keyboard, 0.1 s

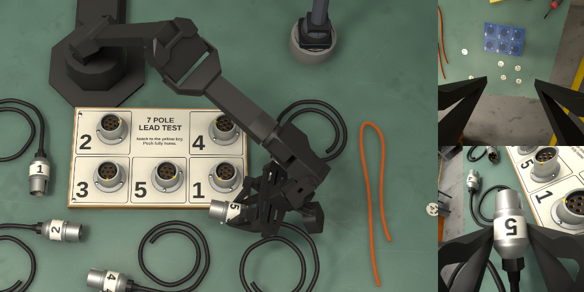R 73 1316 420, -64 76 -12, 20 31 93, 40. L 723 1122 450, -5 100 2, 100 5 4, 66. Camera 1405, 3 92 39, 100 -3 0

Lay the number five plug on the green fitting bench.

R> f10 s1 i4 q5 j1 x4
